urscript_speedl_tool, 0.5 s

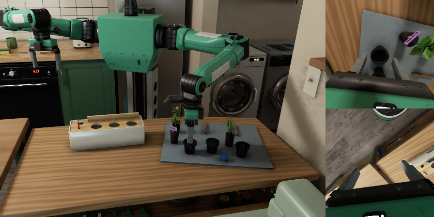R -514 373 1267, 0 100 0, 96 0 -27, 110. L 114 558 983, 0 100 0, 7 0 100, 66. Base. Camera 643, 1 41 91, 100 -2 0

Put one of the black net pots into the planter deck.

speedl(in_tool([0.000, 0.000, 0.000, 0.00, 0.00, 0.00]), a=5) # right
rq_move(0) # right
speedl(in_tool([-0.005, 0.000, 0.046, 0.00, 0.00, 0.00]), a=5) # left
rq_move(103) # left
set_base([0.000, 0.000, 0.000])
